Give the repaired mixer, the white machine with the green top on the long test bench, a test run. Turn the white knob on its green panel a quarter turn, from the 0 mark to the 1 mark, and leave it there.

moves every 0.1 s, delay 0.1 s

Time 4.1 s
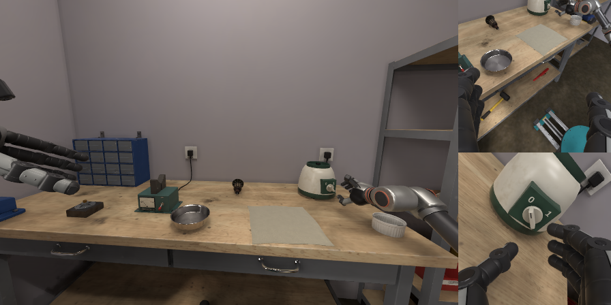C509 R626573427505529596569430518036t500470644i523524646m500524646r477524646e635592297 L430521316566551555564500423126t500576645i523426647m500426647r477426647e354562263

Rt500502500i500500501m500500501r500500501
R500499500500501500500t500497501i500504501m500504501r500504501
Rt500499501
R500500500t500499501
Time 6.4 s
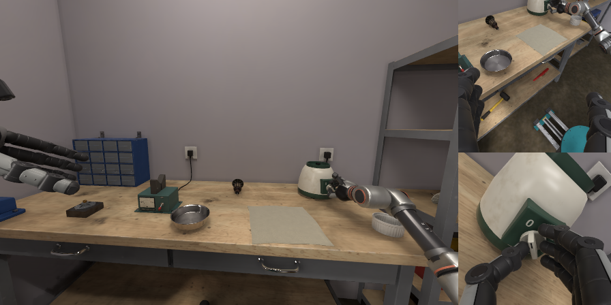C509 R623574442506524597576436511010t500485645i523513646m500513646r477513646e623595310 L430521316566551555564500423126t500576645i523426647m500426647r477426647e353562263

R503498500497500518500t500499500i500495500m500495500r500495500
R502499500497500519500i500495500m500495500r500501500
R501499501498500519500t500502499i500498500m500498500r500499499
R502499501498500518500t500508497i500498499m500498499r500496498
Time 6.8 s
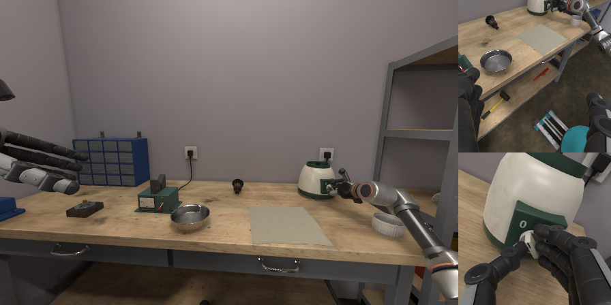C509 R624574441498528596591461514007t500483646i523507647m500507647r477510647e621595312 L430521316566551555564500423126t500576645i523426647m500426647r477426647e353562263

R502499501497500518500t500514494i500496497m500496497r500491497
R502500500497500519500t500518492i500494496m500494496r500490496
R502500500497500519500m500492496r500493497
R503500500497500519500t500509497i500499500m500492497r500498500
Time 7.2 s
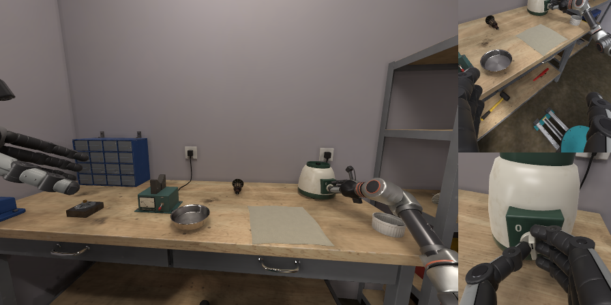C509 R624574442489531595598489515003t500487644i523503644m500508646r477506645e619594314 L430521316566551555564500423126t500576645i523426647m500426647r477426647e354562263

R503499500498501519500t500507497i500501501m500490496r500500501
R503500500498501518500t500509496m500489496e494501505
R503500500497500518500t500511495i500499500m500489495r500499499
R502500500497500519500t500513494m500489495r500498499
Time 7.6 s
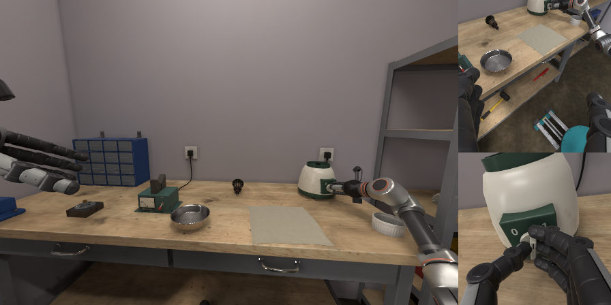C509 R625574442481530593597518514003t500487644i523502644m500508646r477505645e617594316 L430521316566551555564500423126t500576645i523426647m500426647r477426647e354562263

R502500500498500519500
R502500500498500518500t500511495r500499500
R503502501497500519500t500508497i500501501r500500501
R503505502497500519500m500486494r500497500
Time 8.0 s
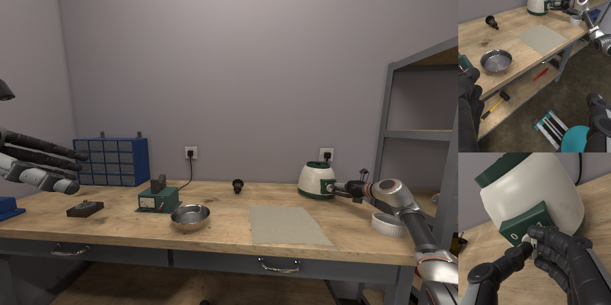C509 R632569442472527592588546513003t500490643i523501644m500510647r477506646e622589318 L436517317566551555564500423126t500576645i523426647m500426647r477426647e360558265

R502509503497500519500i500499500m500484493r500493497
R501514506496500517500t500505497i500500499m500492497
R500519508496499510500t500504499i500499500r500496498
R503511507500500496500t500505498
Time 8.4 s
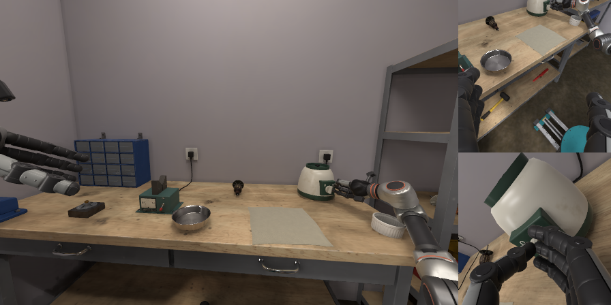C508 R630569443466521592573567512000t500493642i523501644m500506646r477503645e618591322 L432521318566550556564500423126t500576645i523426647m500426647r477426647e357562267

Rt500505498m500494498r500499500
R503511506499500498500t500506498i500499500m500493498r500498500
Rt500507497i500498499m500492497
Rt500508497i500498499r500498499
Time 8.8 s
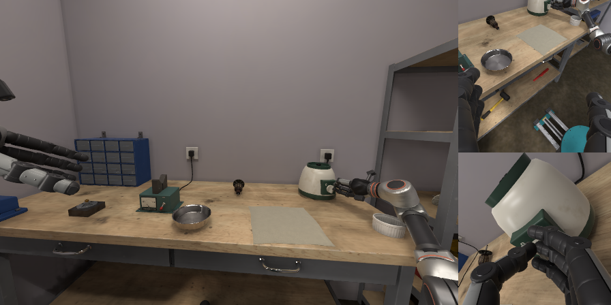C509 R632568441467521592576564512000t500494642i523501644m500507646r477501644e620591320 L434520317567550555564500423126t500576645i523426647m500426647r477426647e359562266

R504503503499500501500t500508496i500497499m500490496r500497499
R504500501t500508496
R504497498500500500500m500490496
R501494496
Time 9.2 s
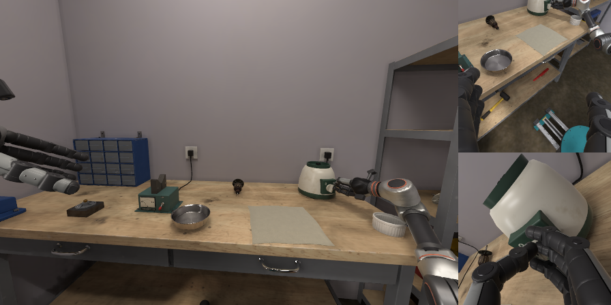C509 R635565441467521592575565512000t500495642i523498643m500507647r477499643e622587319 L437517318566551555564500423126t500576645i523426647m500426647r477426647e360558265

Ri500499500r500499500
R500500500t500507495
Rm500491496
hold
